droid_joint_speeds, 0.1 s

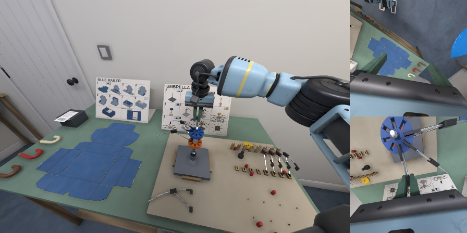R joints 126 32 -95 77 -80 94 -113, 583 -205 1037, -2 -1 -100, 37 93 -1, 8. L joints 24 129 22 87 130 -108 12, 370 467 1291, 0 0 -100, 0 100 0, 110. Torso joints 430. Base. Head -12 36. Camera 187 -18 1356, 79 -17 -59, -21 -98 0

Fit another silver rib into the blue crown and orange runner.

[-0.05, 0.01, -0.01, 0.02, -0.03, -0.05, 0.01, 1.00, 0.00, 0.00, 0.00, 0.00, 0.00, 0.00, 0.00, 0.00, 0.000, 0.000, 0.000, 0.00, 0.00, 0.00]
